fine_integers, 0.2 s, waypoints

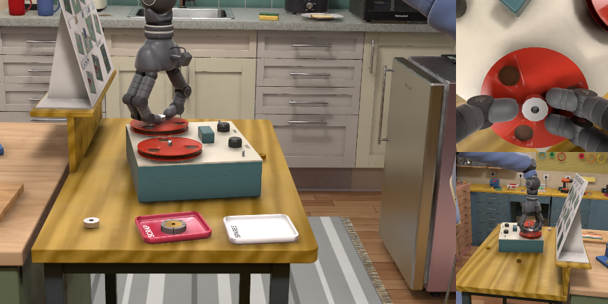R 789 -83 103, 0 0 -100, 52 85 -1, 27, tips 0 -26 158, 15 24 160, -15 25 160. Base. Camera 355 1443 512, 18 -94 -29, -98 -19 2
78928,-8270,10266,-8512,-30207,85,2747,0,-2563,15826,1517,2373,15996,-1517,2494,15994,0,0,0

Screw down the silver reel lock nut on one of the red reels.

79132,-8281,10292,-1629,-31342,70,2721,0,-2565,15829,1517,2410,16011,-1517,2439,16003,3,0,1
